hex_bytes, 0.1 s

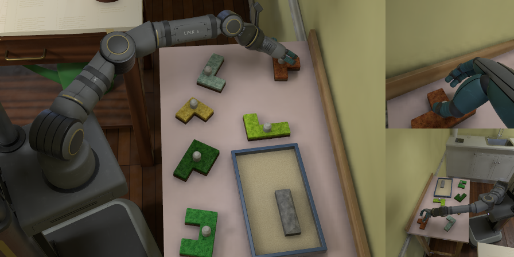R 263 1145 1004, 51 73 45, 66 0 -75, 41, tips 13 12 104, 18 66 105, 4 67 105. Base. Camera 1215, -1 84 54, 100 1 0

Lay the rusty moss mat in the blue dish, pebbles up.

7C17EC8228008008007C3800800800800800800800800800800800800
